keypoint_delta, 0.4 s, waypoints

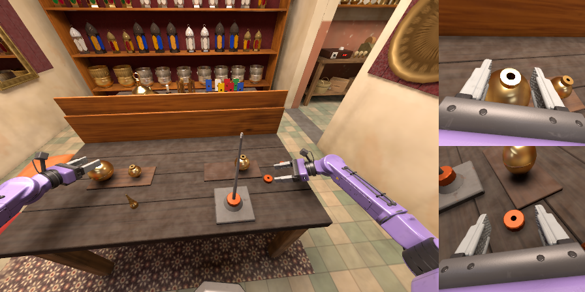R 276 556 438, -84 50 21, 24 0 97, 70. L -572 482 441, 22 34 91, 97 0 -24, 62. Base. Head 4 41. Camera 622, 0 66 75, 100 0 0

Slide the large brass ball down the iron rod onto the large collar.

R500499501500500497498501497 L502508508500500500500500500 B500500501 E499500
